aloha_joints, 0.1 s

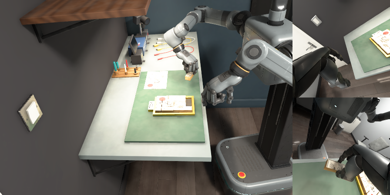R joints 57 75 -48 124 126 -82 -68, 403 -136 94, -1 -1 -100, -62 79 0, 12, tips 15 26 123, 25 64 125, 6 44 66, -13 41 58. L joints 162 139 -138 143 78 -88 39, 429 337 251, -1 0 -100, -100 0 1, 46, tips 17 -4 124, 27 -89 125, 6 -43 75, -13 -40 66. Torso joints 563. Camera 701 1010 827, -2 -80 -60, -99 12 -12
[2.835, 2.428, -2.402, 2.504, 1.362, -1.535, 0.679, 0.47, 0.017, -0.004, 0.124, 0.027, -0.089, 0.125, 0.006, -0.043, 0.075, -0.013, -0.040, 0.066, 0.995, 1.301, -0.834, 2.158, 2.203, -1.429, -1.189, 0.12, 0.015, 0.026, 0.123, 0.025, 0.064, 0.125, 0.006, 0.044, 0.066, -0.013, 0.041, 0.058, 0.563]

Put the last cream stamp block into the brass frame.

[2.834, 2.432, -2.400, 2.505, 1.362, -1.536, 0.677, 0.48, 0.017, -0.004, 0.124, 0.027, -0.089, 0.125, 0.006, -0.044, 0.074, -0.013, -0.041, 0.066, 1.111, 1.031, -0.908, 2.016, 2.130, -1.518, -1.191, 0.00, 0.019, 0.046, 0.118, 0.024, 0.045, 0.118, 0.006, 0.044, 0.065, -0.013, 0.042, 0.057, 0.563]
